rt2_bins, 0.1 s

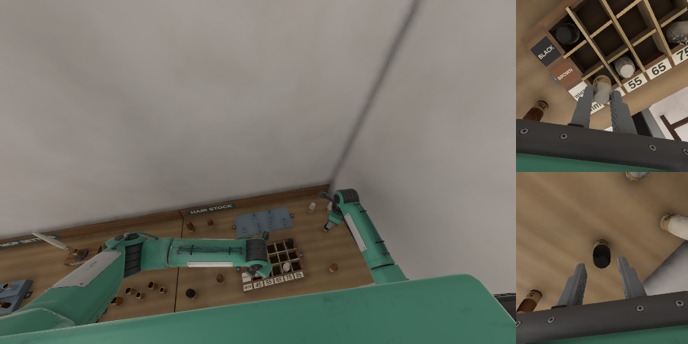R 494 -408 87, 0 0 -100, 77 -64 0, 42. L 321 -25 100, 0 0 -100, -64 -77 0, 23. Base. Head -6 47. Camera 134 -11 881, 68 -7 -73, -11 -99 0

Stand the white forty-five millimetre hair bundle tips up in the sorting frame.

0 128 128 121 129 128 128 157 128 128 120 128 128 128 255 128 128 128 128 128
